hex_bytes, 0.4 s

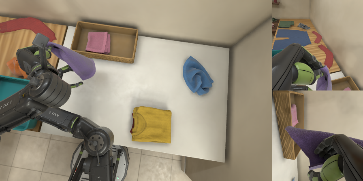R -268 671 192, 81 55 22, -17 -14 97, 42, tips 15 18 124, 21 75 125, 4 75 125, -12 76 121, -27 78 109. L -289 445 222, 1 72 70, 99 11 -13, 0, tips 15 -43 124, 23 -53 126, 4 -46 125, -13 -46 122, -27 -49 109. Base. Camera 897, 0 98 19, 100 0 0

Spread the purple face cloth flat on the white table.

8007A57EC800800800907800800800800800800800800800800800800800800800800800800800800800FFF800800800800800800800800800800800800800800800800800800
